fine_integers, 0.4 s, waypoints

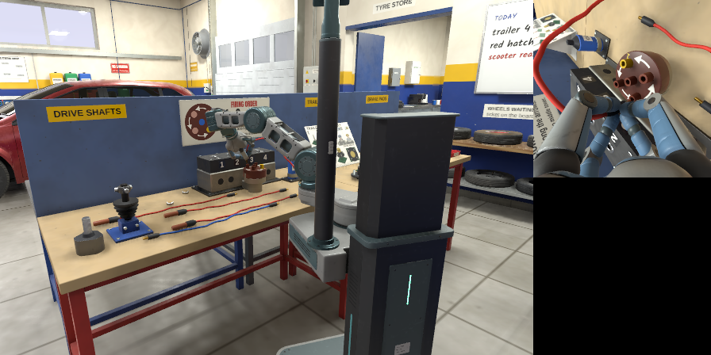R 729 218 185, 52 -46 -72, 9 87 -49, 6, tips 0 -17 155, 8 0 151, 0 8 151, -18 0 156. Base. Camera -838 534 500, 93 -25 -26, -26 -96 -1
72856,21813,18459,-686,24914,-6932,638,0,-1710,15512,781,0,15135,0,828,15134,-1826,0,15566,0,0,0

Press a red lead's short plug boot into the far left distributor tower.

72852,21695,18171,-1011,24618,-7361,0,0,1505,13174,-2680,0,11851,0,-2726,11853,2745,0,11476,2,0,-1
